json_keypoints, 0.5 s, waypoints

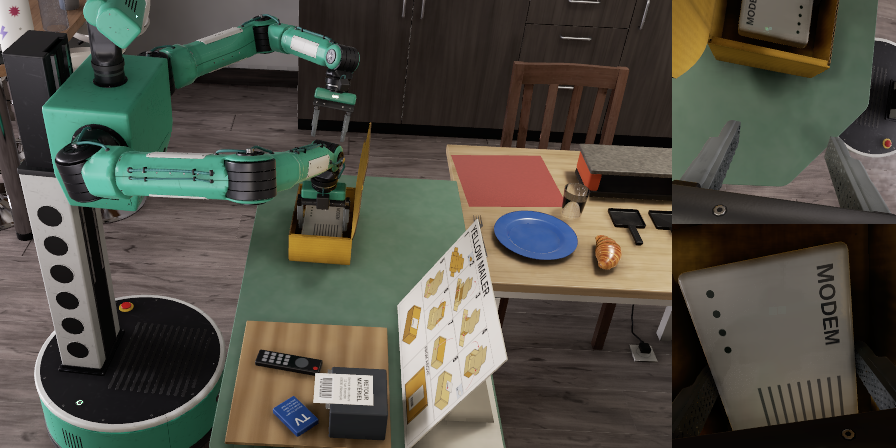R 580 -3 36, 1 0 -100, 100 4 1, 105. L 565 216 183, -11 -41 -91, -99 -1 12, 70. Base. Camera 731 -1631 1208, -6 81 -58, 99 10 4
{"right": {"points": [579.6, -2.7, 156.1, 518.2, -5.2, 35.7, 642.7, 0.0, 36.5]}, "left": {"points": [578.2, 264.8, 291.6, 520.9, 214.9, 188.4, 609.9, 216.1, 177.4]}, "base": [0.0, 0.0, 0.000]}

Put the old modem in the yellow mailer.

{"right": {"points": [578.4, -2.5, 140.8, 522.3, -4.7, 20.3, 636.6, 0.1, 21.3]}, "left": {"points": [578.0, 264.5, 291.7, 520.6, 214.8, 188.5, 609.6, 216.0, 177.4]}}
